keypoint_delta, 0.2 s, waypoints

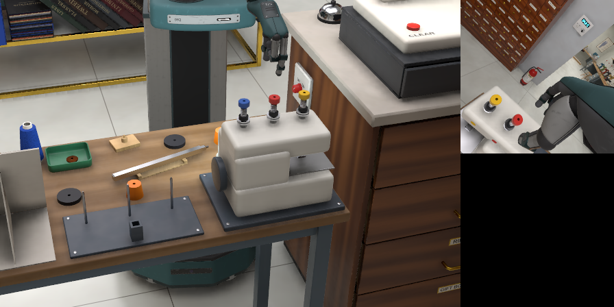R 109 748 1473, 0 100 0, 33 0 -94, 37, tips 15 11 124, 15 82 125, 6 43 74. Camera 1090, 1 56 83, 100 -2 0

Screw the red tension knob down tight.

R499490504498500505501501497t500500500i500500500m500500500
